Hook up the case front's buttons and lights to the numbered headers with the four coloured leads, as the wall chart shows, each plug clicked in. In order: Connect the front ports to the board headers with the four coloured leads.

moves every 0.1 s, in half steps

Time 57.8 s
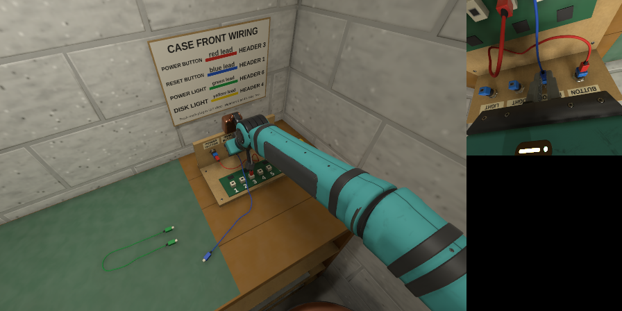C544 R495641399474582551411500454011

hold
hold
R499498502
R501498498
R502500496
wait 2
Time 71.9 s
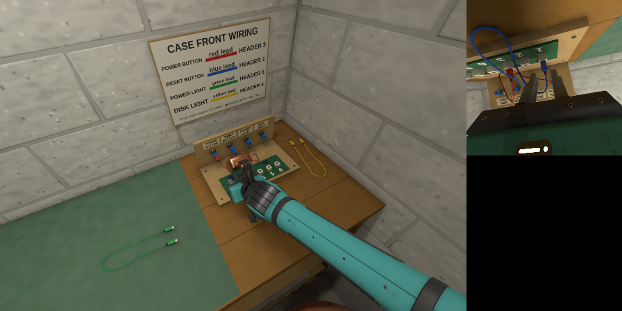C544 R495643366463556574411500455028

R556368472490504497500
R565370490488506496500
R582386520488506497500
R596410544489506495500
R610438567489506495500
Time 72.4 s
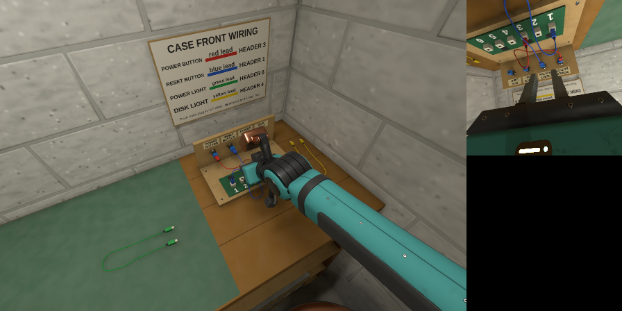C544 R508621365467562571409499458028

R618460579489506495500
R622478589489506495500
R623492592489506495500
R622504595489506495500
R621510598489506495500
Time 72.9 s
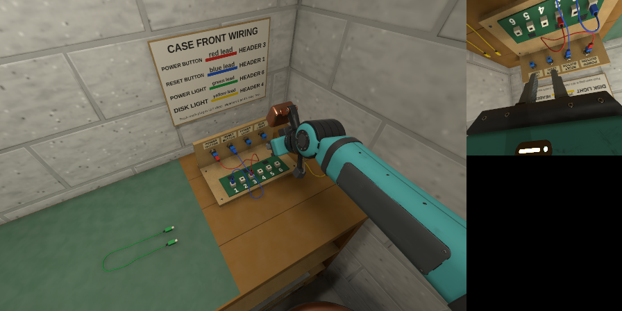C544 R530616381470568567408498461028

R618516600490508493500
R615522604490508494500
R607530609490508494500
R598540612490508494500
R581552617490506494500
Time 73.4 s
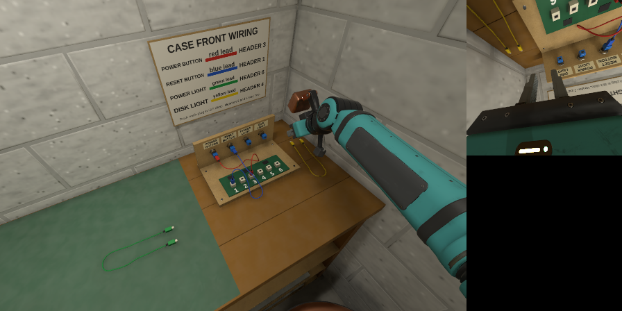C544 R550621401475574563406499465028

R564564618489506494500
R545582617489506494500
R528594610489508494500
R516606593489506494500
R509608573491506497500
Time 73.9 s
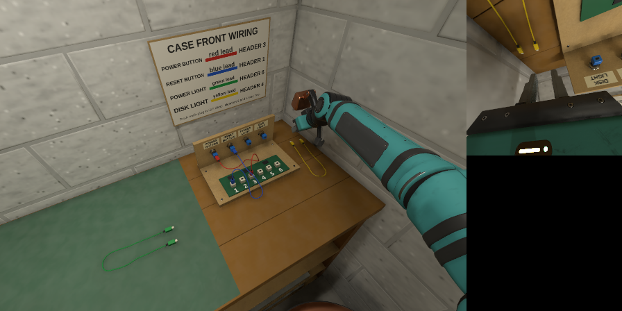C544 R559636423480579558405500469028

R506600546492504497500
R503584524494504498500
R501556511
R499530502
hold
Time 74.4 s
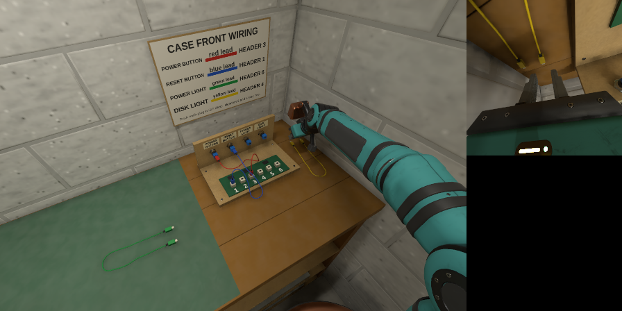C544 R560651429483582555404500471028

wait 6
R499498498
hold
hold
R498518499
R496538499500502500500
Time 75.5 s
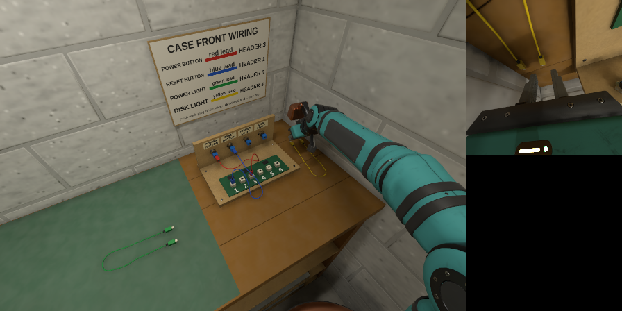C544 R560652429483582555404500471028

R496552499
R498550499
R501534498
hold
hold
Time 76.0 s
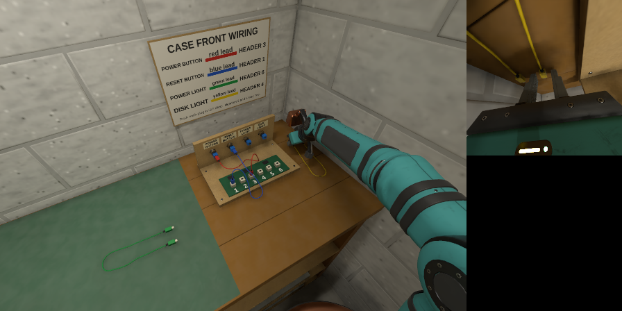C544 R559660429483582555404500472028

R499500498501500498472
hold
hold
hold
hold
hold
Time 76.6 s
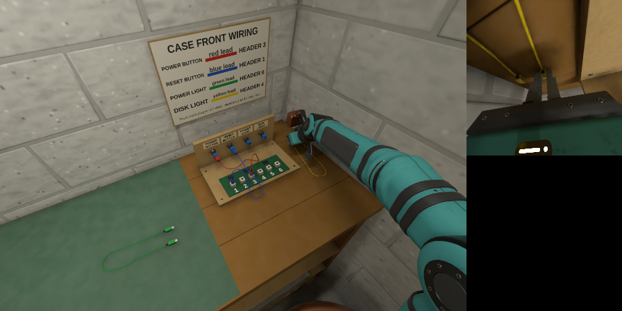C544 R559661429484582555404500472011

R497460495
R495420490500498500500
R487382475500494500500
R475368457500490500500
R459378435500488500500
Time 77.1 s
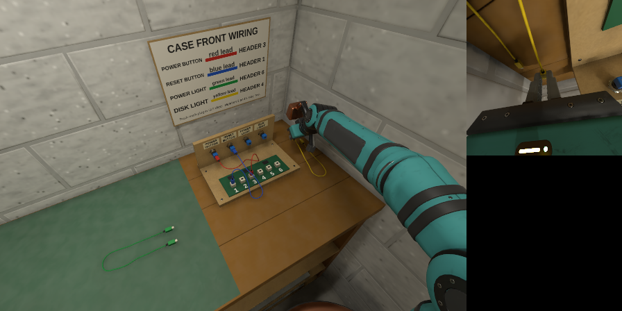C544 R558648427483582555405500470011

R444392413500486500500
R430420394499486502500
R420444385499486502500
R408476397499486502500
R399502423500486500500
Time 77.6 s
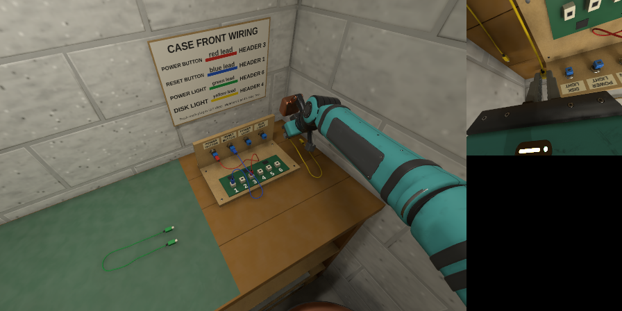C544 R545633409478582554408500462011

R408530477500486500500
R424544524500488500500
R446546550499490502500
R461534554
R477518538
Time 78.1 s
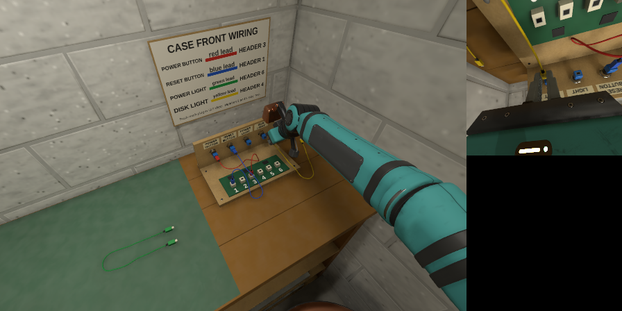C544 R531640410474582551411500455011

R487506521
hold
hold
hold
hold
R499498502
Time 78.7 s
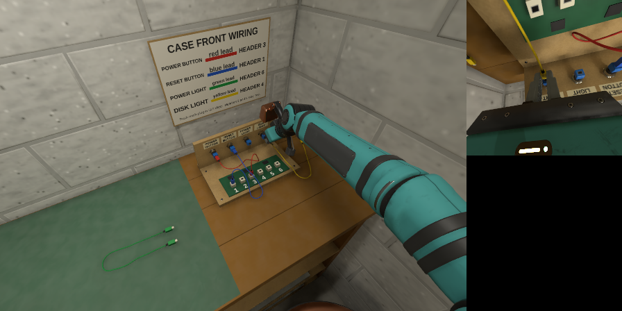C544 R530641413473582551411500454011

R496498507
R495498511
R494498512
R494496512
R494496512
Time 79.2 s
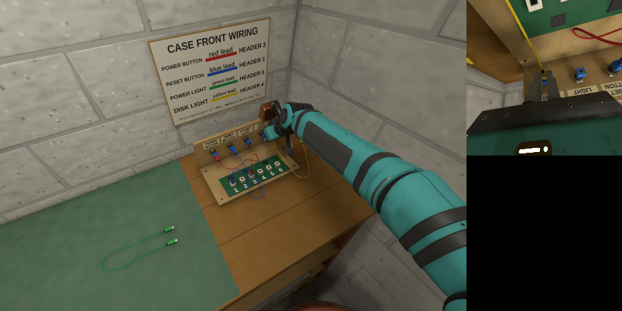C544 R529641415474582551411500454011

R493496514
R492498516
hold
hold
hold
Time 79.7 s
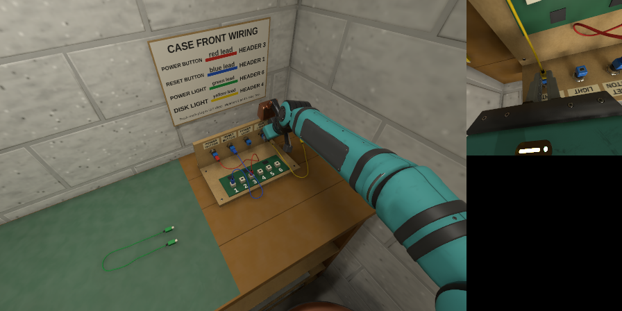C544 R528641416474582550411500454011

R499498502
R502498496
hold
hold
hold
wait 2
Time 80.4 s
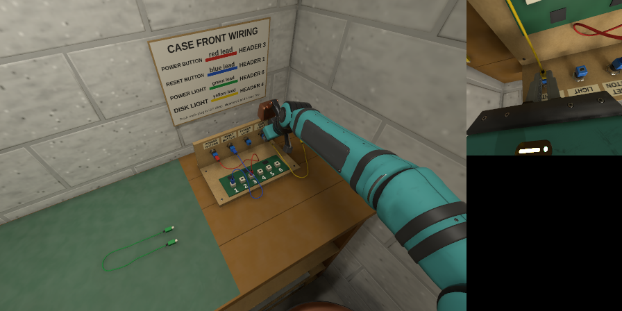C544 R528641416473582551411500454011

R502496496500500500517
hold
hold
hold
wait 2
R507476490500496496500
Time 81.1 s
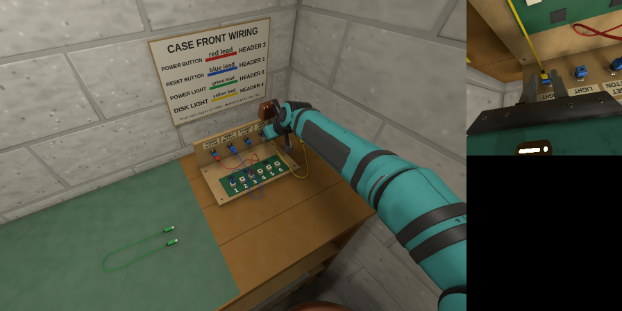C544 R528641416473582551411500454028

R513458484502490492500
R519448481504480484500
R521454482504468475500
R527464488506454464500
R533470492507442455500
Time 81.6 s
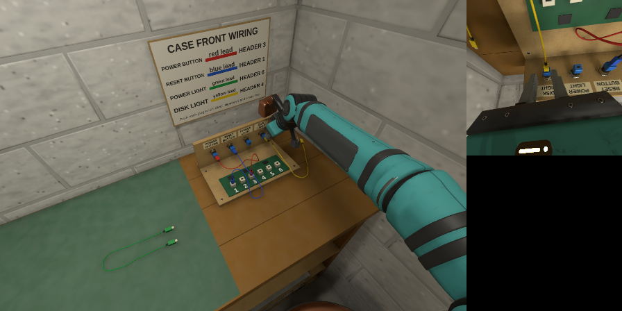C544 R531634414476583550419510443028

R544476497508430447500
R553482502509422440500
R561492510510416436500
R565504515511412433500
R565512520512410430500
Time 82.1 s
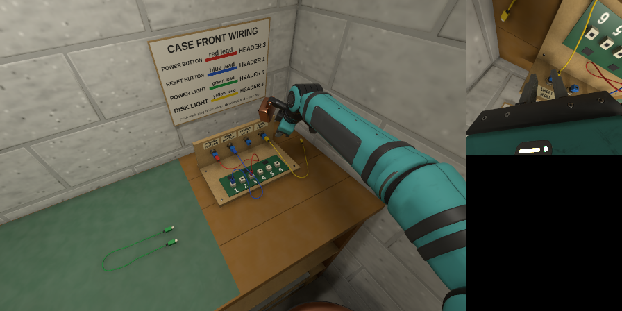C544 R541631415485588545464538414028

R564518523511408428500
R560522524511408427500
R558526527510408427500
R556528527512408429500
R554528529512408429500
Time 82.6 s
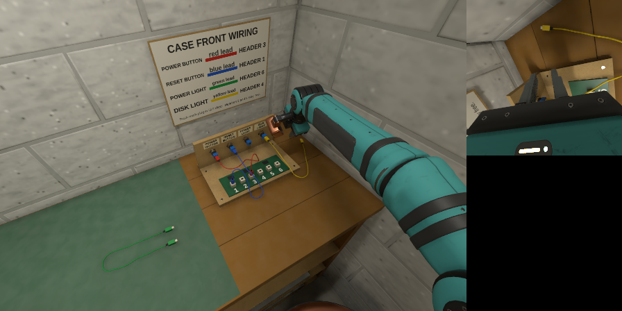C544 R552636420499588547537544418028

R553528528512410431500
R551528529512412431500
R547528526510418436500
R539526525510424440500
R532524520507436448500
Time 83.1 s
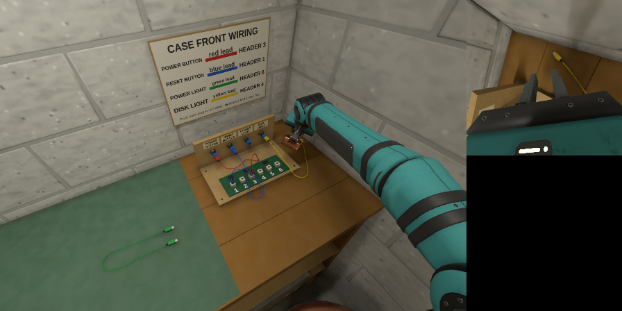C544 R561641425507583555588521457028

R529522519508446456500
R531526520507460467500
R536534525504472478500
R541542526503484487500
R540542527
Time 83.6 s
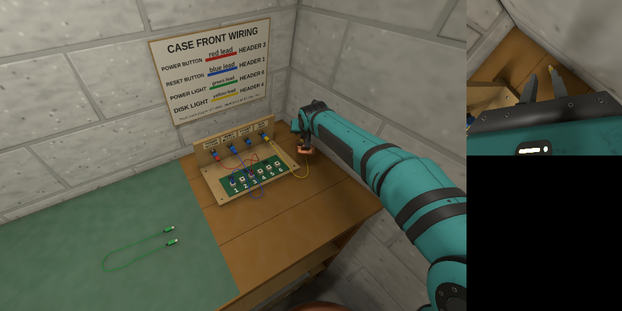C544 R567647430509579560599501484028

R530530519
hold
R507506503500500500500
hold
hold
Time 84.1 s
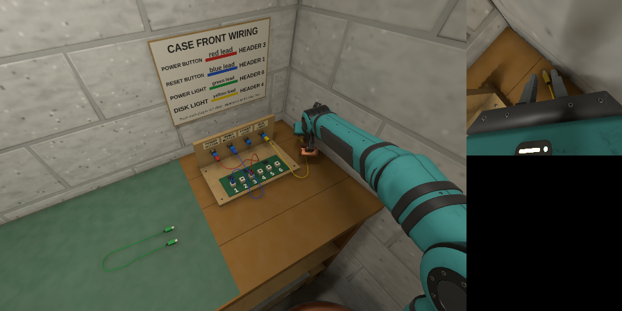C544 R571652432509579561599500485028

hold
R500518498
R500538498
R500552498
R500550498
R500532498
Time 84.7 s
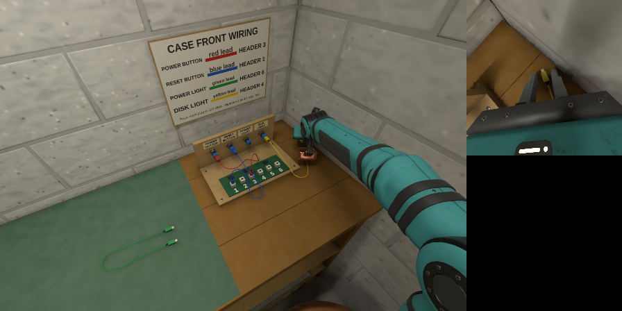C544 R571658432509579561599500485028

hold
R500506498
R500500498500500500472
hold
hold
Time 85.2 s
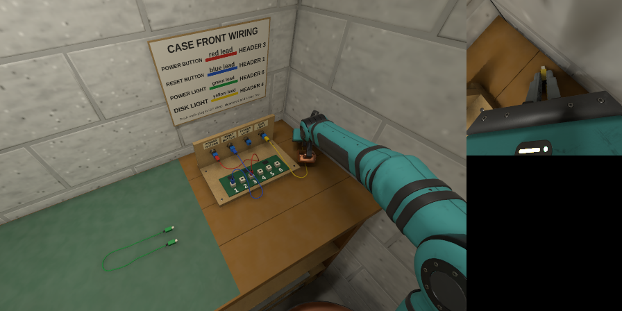C544 R571661432509579561599500485011

hold
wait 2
R496462486
R494430475500502502500
R490412463499508508500
R487418457497518519500
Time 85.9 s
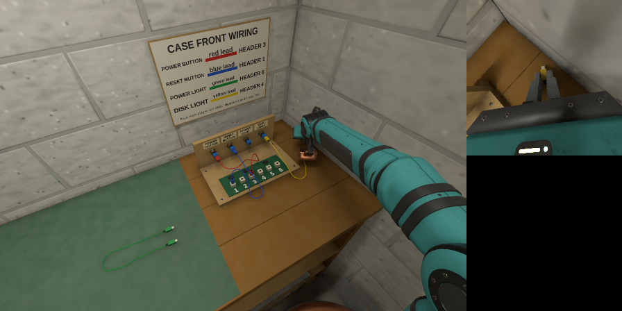C544 R571653430509579561599501484011

R487432456495530531500
R483434452494540542500
R476434442492552553500
R467432430489560563500
R455436418488566571500
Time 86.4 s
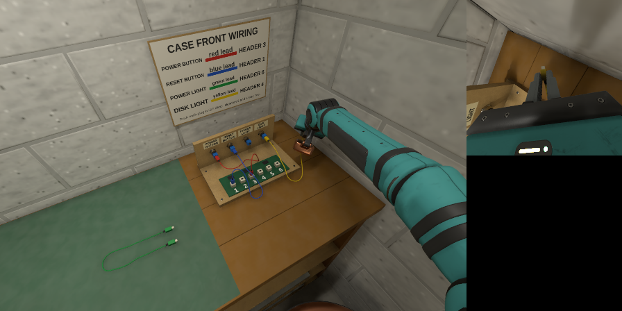C544 R567641421503583556588525459011

R443442412488568577500
R432452408489570577500
R425460407487572578500
R420470407486572579500
R417478408486574579500
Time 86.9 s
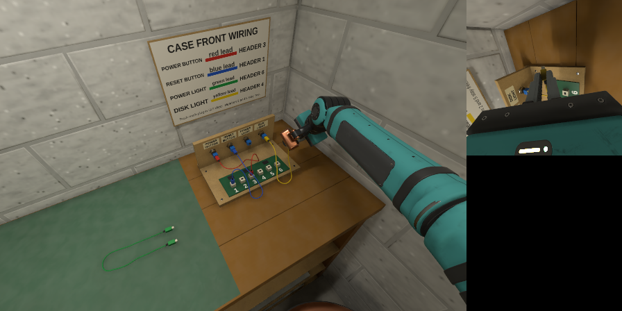C544 R555632404486584552540553425011

R415484409487574579500
R412490411487574580500
R411494414487572579500
R408500418488572580500
R407512428487572579500
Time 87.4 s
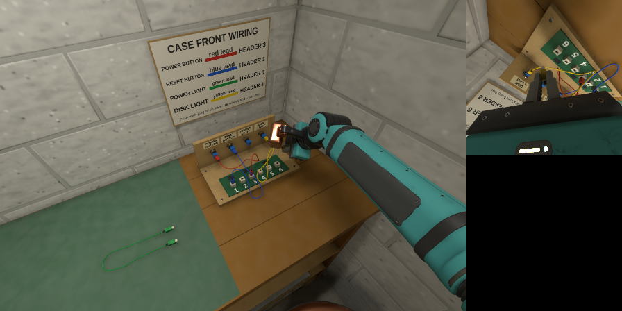C544 R539630388470577556473550418011

R406526438488572580500
R414542462488570575500
R425556485489566570500
R442560503491558563500
R455560510493550554500
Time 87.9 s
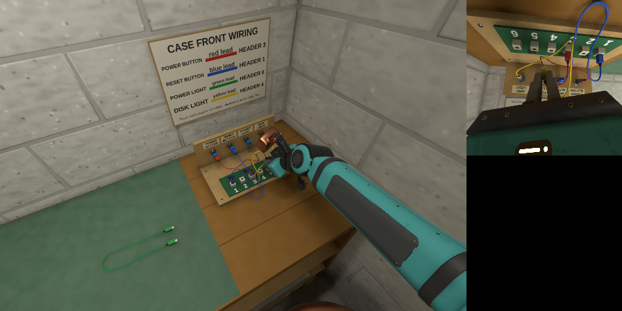C544 R523638382463565566423518439011

R470554509495538542500
R481544506497526529500
R489530503497516517500
hold
hold
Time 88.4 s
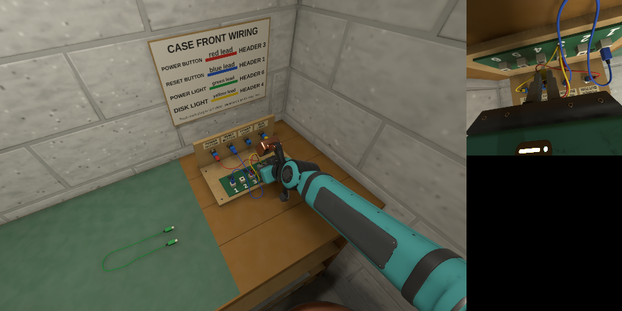C544 R519646383463560571411500454011

hold
hold
hold
R503502504
R503504511
R502504526
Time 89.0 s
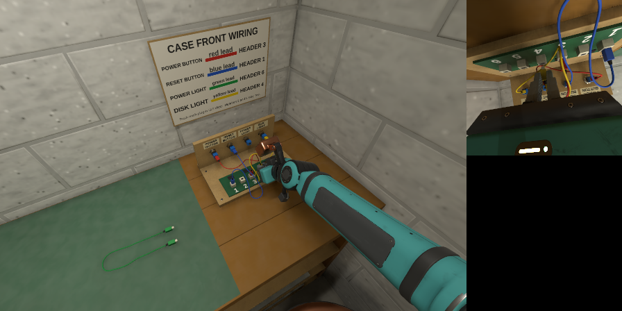C544 R519647384464560571411500454011

R502502539
R502498548
R504494549
R503494542502500501500
R503492533
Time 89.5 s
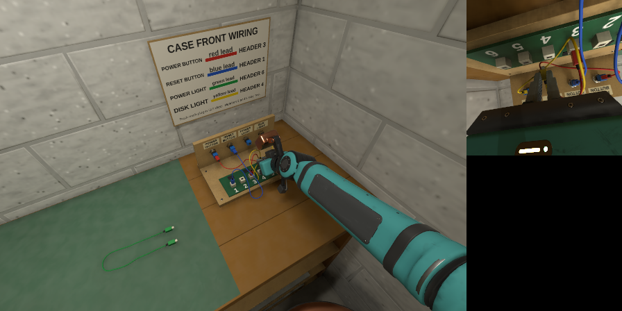C544 R520647393463560571411500454011

R502494519
hold
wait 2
R500498500
hold
hold
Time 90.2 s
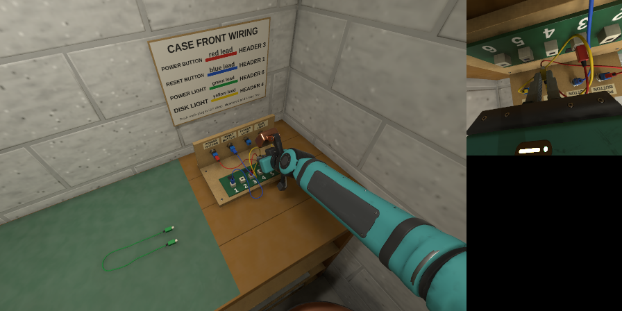C544 R520647395463560571411500454011

hold
R500494478
R499492459
R499492441
R498494438
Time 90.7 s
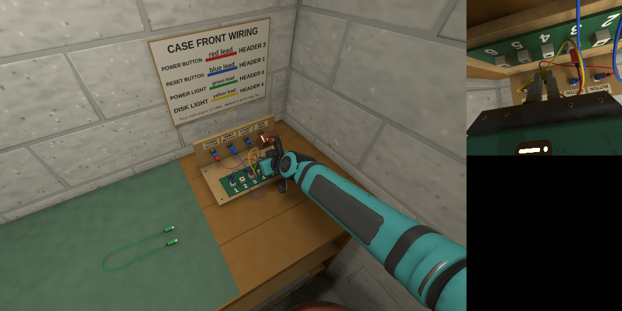C544 R519647390463560571411500454011

R500498448
R499500462
R499500475
hold
hold
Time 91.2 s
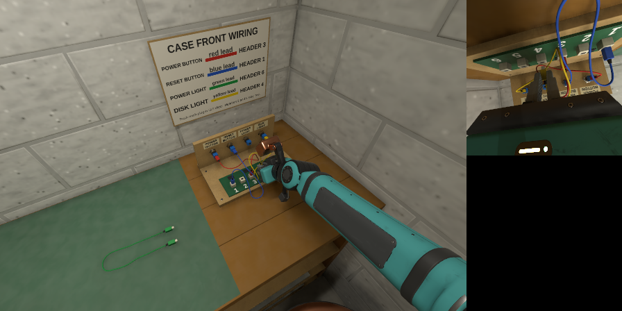C544 R519647383463560571411500454011

hold
hold
R502502496
R502506496
R502510496
R501510498
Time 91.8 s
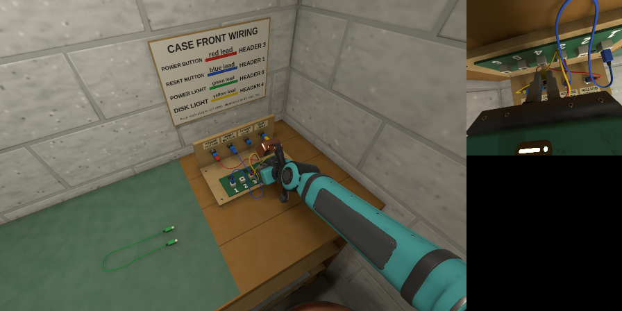C544 R519648383463560571411500454011

R501512498
R501514498
R501516498
R501518498
R501518498
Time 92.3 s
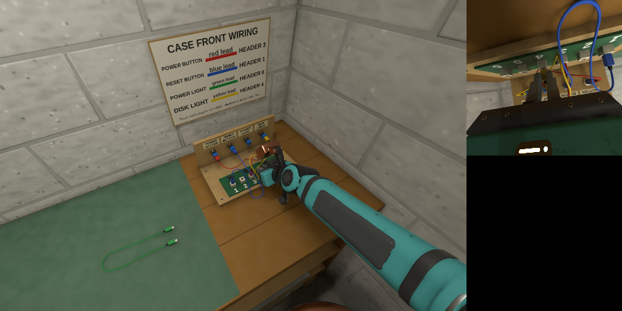C544 R519650383463559572411500454011

hold
hold
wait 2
R501502498
R501496498
R501494498
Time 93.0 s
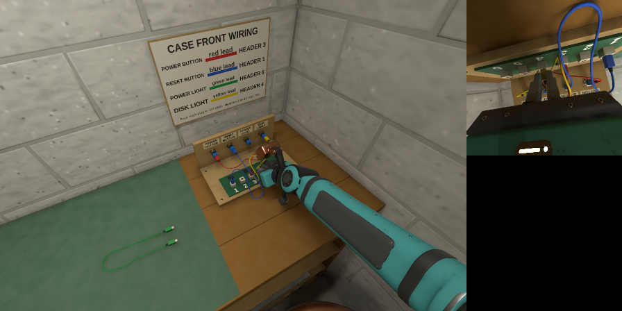C544 R519650383463559572411500454011

hold
hold
hold
R501494498500500500517
hold
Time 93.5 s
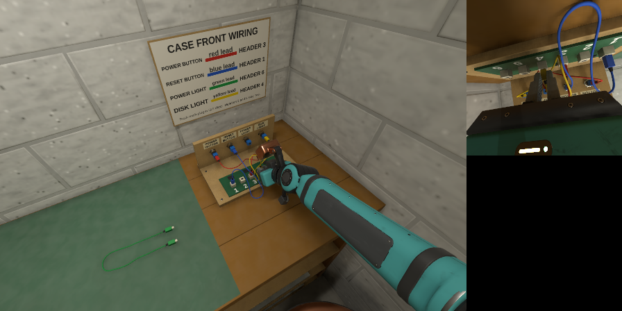C544 R519650383463560571411500454012

hold
hold
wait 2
R509474478500504500500
R517450457499510502500
R518432442497518501500
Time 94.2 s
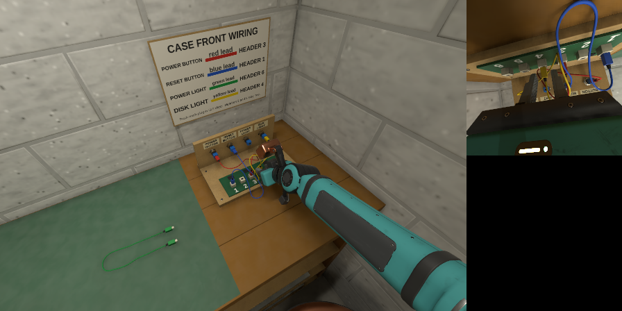C544 R520648381464560571410500456028

R518428437495526502500
R513432440493530501500
R504434436493534501500
R493434429493538502500
R480436423492542504500
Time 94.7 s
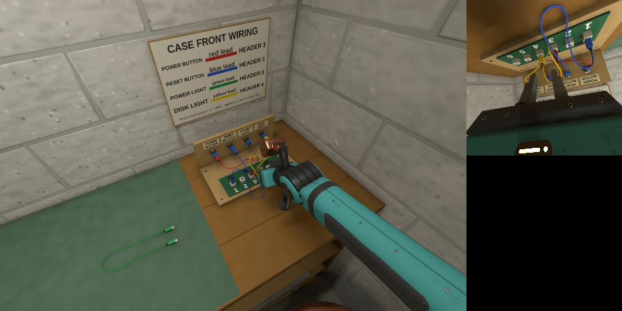C544 R522635369477563574404497472028

R460448422493546504500
R438462424491550504500
R417478425491552503500
R401490427492554503500
R389502428490556504500
